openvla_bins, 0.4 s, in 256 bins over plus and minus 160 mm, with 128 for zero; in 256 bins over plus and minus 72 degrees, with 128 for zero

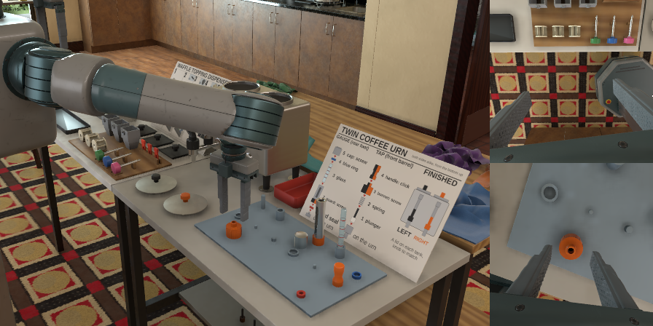R -30 134 1439, -1 91 41, 79 25 -56, 61. L -652 -412 1798, -1 91 40, 71 29 -64, 128. Base. Camera 790, 1 -91 -41

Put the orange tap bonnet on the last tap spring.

127 146 136 128 128 128 121 128 128 128 128 128 128 255 128 128 128
